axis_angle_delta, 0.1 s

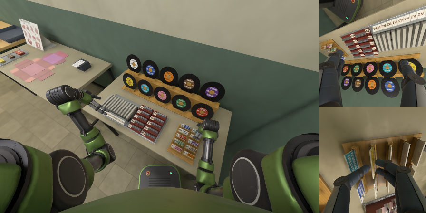R 371 -289 68, -17 20 -96, -84 48 25, 12, tips 0 -15 146, 12 14 146, -12 14 146. L 502 361 315, 16 -42 -89, 82 56 -12, 126, tips 0 75 145, 12 -74 147, -12 -74 147. Base. Camera 104 -1 878, 56 -1 -83, -2 -100 0

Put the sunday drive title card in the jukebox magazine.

right position: -0.1 0.0 -0.5; thumb: 0.0 0.0 0.0; index: 0.0 0.0 0.0; middle: 0.0 0.0 0.0
left position: 0.0 0.0 0.0
base: 0.0 0.0 0.0
